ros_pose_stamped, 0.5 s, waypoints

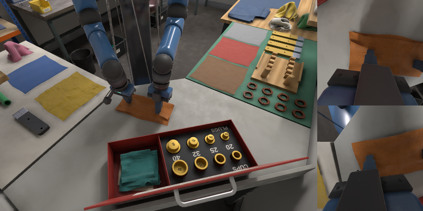R 395 -53 17, -21 11 -97, 46 89 0, 0. L 471 83 17, 22 -11 -97, -46 -89 0, 0. Base. Camera 947 58 625, -64 4 -77, 8 100 -2
right_pose: {position: {x: 0.3953, y: -0.0527, z: 0.0168}, orientation: {x: -0.235, y: -0.965, z: -0.031, w: 0.115}}
right_gripper: {position: 0.0000}
left_pose: {position: {x: 0.4714, y: 0.0827, z: 0.0169}, orientation: {x: 0.964, y: -0.236, z: 0.122, w: 0.029}}
left_gripper: {position: 0.0000}
base: {forward: 0.0000, left: 0.0000, turn_left: 0.000}

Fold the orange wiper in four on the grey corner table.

right_pose: {position: {x: 0.3610, y: -0.0368, z: 0.0155}, orientation: {x: -0.362, y: -0.924, z: -0.046, w: 0.114}}
left_pose: {position: {x: 0.4715, y: 0.0734, z: 0.0157}, orientation: {x: 0.923, y: -0.365, z: 0.113, w: 0.043}}
base: {forward: 0.0002, left: 0.0000, turn_left: 0.000}
